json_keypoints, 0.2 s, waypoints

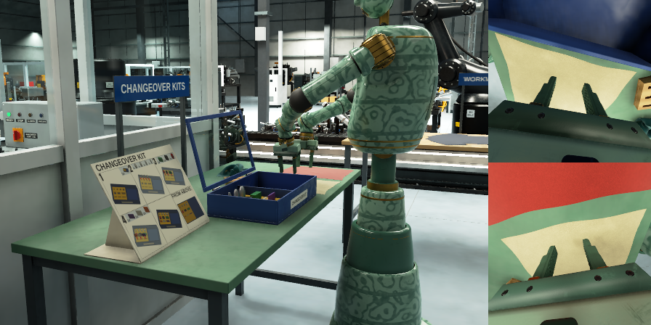R 377 -236 72, 1 18 -98, -99 10 1, 50. L 403 -10 85, -3 -17 -98, 99 -10 -1, 50. Base. Camera -92 2100 504, 31 -93 -17, -95 -31 -1
{"right": {"points": [375.2, -256.7, 189.9, 411.5, -239.3, 71.5, 341.8, -232.0, 72.0]}, "left": {"points": [406.8, 11.0, 203.6, 438.4, -13.3, 85.1, 368.2, -6.0, 85.9]}, "base": [0.0, 0.0, 0.000]}

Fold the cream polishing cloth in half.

{"right": {"points": [374.2, -255.9, 177.5, 410.6, -238.8, 59.1, 340.8, -231.4, 59.5]}, "left": {"points": [405.9, 11.5, 180.3, 438.3, -12.6, 61.9, 368.2, -5.1, 62.2]}, "base": [-0.1, -0.2, -0.001]}
